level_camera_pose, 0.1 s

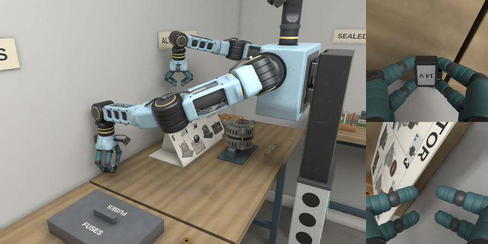R -20 281 1282, 0 98 18, -100 0 1, 19, tips 19 -18 109, 19 18 109, -19 17 109, -19 -18 109. L -281 509 919, -1 100 0, -24 0 -97, 25, tips 19 19 130, 19 -22 130, -19 -21 131, -19 20 131. Base. Camera 565, 0 34 94, 100 0 0
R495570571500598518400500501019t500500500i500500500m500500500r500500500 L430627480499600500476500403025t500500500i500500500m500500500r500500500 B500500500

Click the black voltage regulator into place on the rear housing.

Rr500499500 L430623480500600500476500403010t500468482i500547466m500547466r500454466
